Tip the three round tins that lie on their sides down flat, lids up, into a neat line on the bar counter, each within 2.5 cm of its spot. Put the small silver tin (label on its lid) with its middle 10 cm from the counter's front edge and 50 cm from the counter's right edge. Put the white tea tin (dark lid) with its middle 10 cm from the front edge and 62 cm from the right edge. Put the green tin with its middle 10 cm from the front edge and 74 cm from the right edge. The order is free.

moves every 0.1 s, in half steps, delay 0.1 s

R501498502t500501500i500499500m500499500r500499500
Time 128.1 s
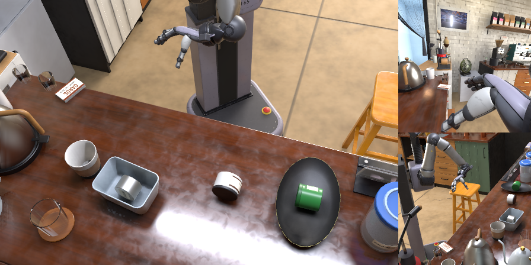C555 R462703460431564465441479578081t513490603i518589604m503590605r489590602e497626505

R501498497497502499500t500504501i500498501r500498500
R498496490495508498500t500513503i500493502m500496500
R494496478490516493500t500501500i500499500m500498500
R489494467486524489500
R486496456480530485500t500494499i500503499
R484494448477536484500
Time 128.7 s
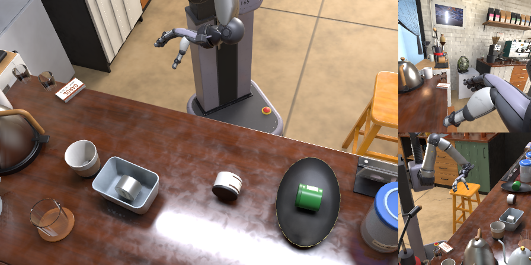C555 R461702456431565468448486584080t513494604i518586605m503587605r490588602e494627501

R483496444475538483500
R482496442474540481500
R480498443474540481500
R481498445474540481500
R481498445475540483500
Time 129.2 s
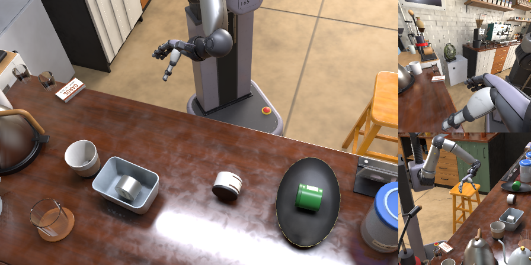C555 R457702445432568475473508596081t513491604i518587605m503587605r490588602e488630492

R483498444475540483500
R483500444474540481500
R481502445474538481500
R481502445472540482500
R481504445472540482500e452530463
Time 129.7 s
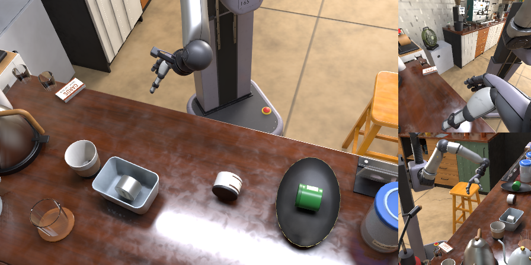C555 R453702433435573482503527596081t513492604i518587605m503587605r489588602e481635484

R481504445474540481500e436534466
R481504445474538481500e429538467
R479506446475538483500e432542468
R479506446475540483500e434546471
R481508445474540481500e436550472
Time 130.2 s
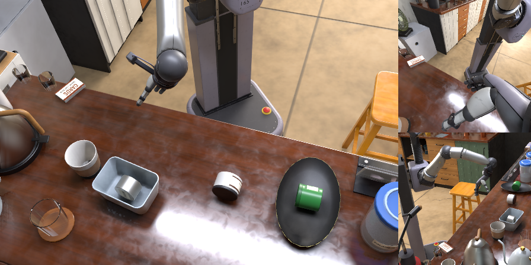C555 R449704421440578486534542584081t513492604i518587605m503587605r489588602e468643477

R482508447474540481500e437554474
R480510448474540481500e443556476
R480510448474540481500e450558477
R480512448472540482500e459556477
R480514448472540482500e470552479
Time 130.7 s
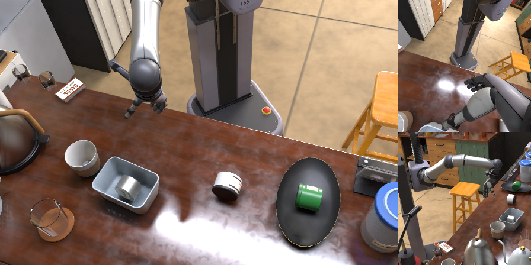C555 R445706410447584487562549562081t513492604i518587605m503587605r489588602e457655471

R480514448475540483500e476556478
R481516449474540481500e479554479
R479518450474540481500e483554482
R480520452474540481500e485550483
R480522452474540481500e491548485
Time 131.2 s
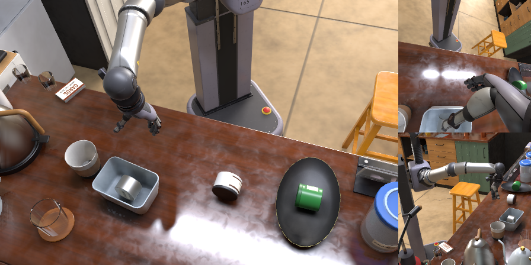C555 R441710399454588486582548532081t513492604i518587605m503587605r489588602e453666467

R483524453474540481500e488546488
R483528453474540481500e488542492
R483530455474542481500e484536499
R482532457473542484500e475530503
R484534461473540484500e467524509
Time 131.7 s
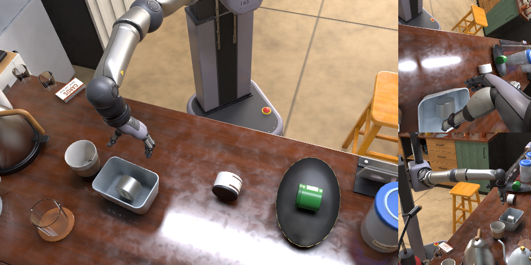C555 R437716388461590482592539498081t513492604i518587605m503587605r489588602e451674465

R487536462472540482500e462518518
R488540466474540481500
R491546471475536483500
R493548479477532484500
R495544485483524488500
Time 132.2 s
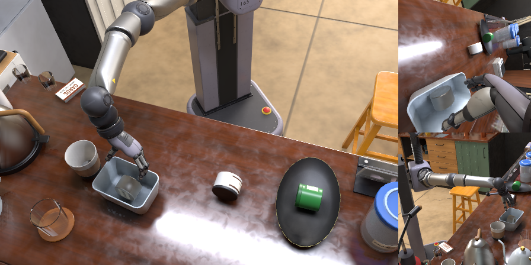C555 R435725381466591475591525466081t513492604i518587605m503587605r489588602e443678469

R497536493488516492500
R500524496493510494500
hold
R501504502
hold
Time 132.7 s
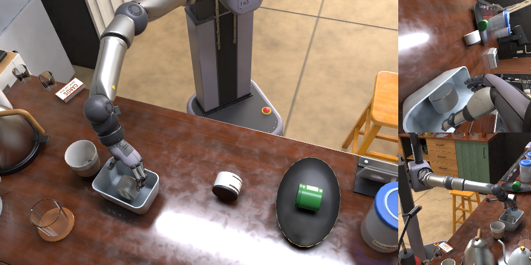C555 R434731379468591472588517455081t513492604i518587605m503587605r489588602e440680471

hold
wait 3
R504496505
hold
hold
hold
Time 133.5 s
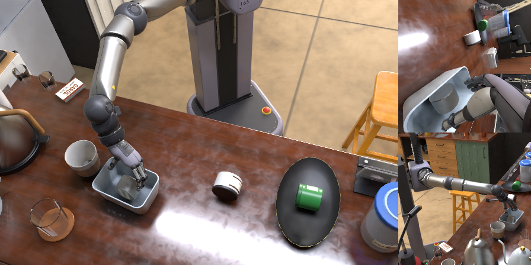C555 R434731379469591472588517455081t513492604i518587605m503587605r489588602e439679471

hold
R499518503
R499540503
R499556503
R501558502t500503501i500497501m500497500r500497500
R502548504t500507502i500495501m500499500
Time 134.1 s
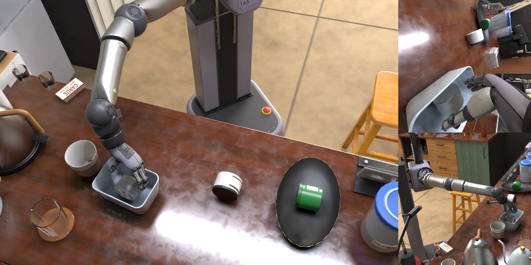C555 R434738379469591473588517455081t513492604i518587605m503587605r489588602e439682471

R502536504t500503501i500498501m500498500
R502520504t500505501i500497501
Rt500509501i500495501m500498500
R501502502t500515502i500491502m500496501
Rt500498499i500501499m500497500r500497500
